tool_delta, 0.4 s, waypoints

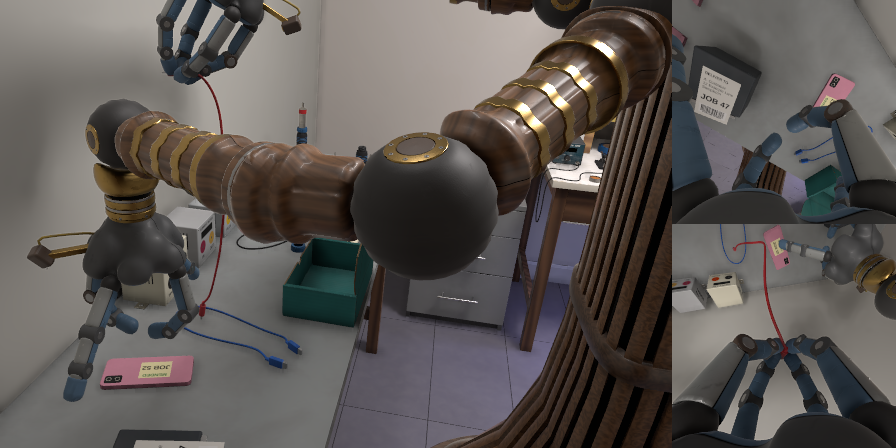R -221 172 906, -50 85 -14, -73 -51 -46, 8, tips 0 -13 178, 13 3 178, -2 15 178, -14 -5 178. L -239 490 679, 0 100 0, -97 0 25, 17, tips 0 18 163, 146 0 157, 0 -18 163, -146 0 157. Base. Camera 1465, 2 42 91, 100 -5 0

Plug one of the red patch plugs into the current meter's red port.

R500502498500500500492t500520487i468497477m502470479r531505478 L500500500500500500501t500500500i500500501m500500500r500500500 B500500500
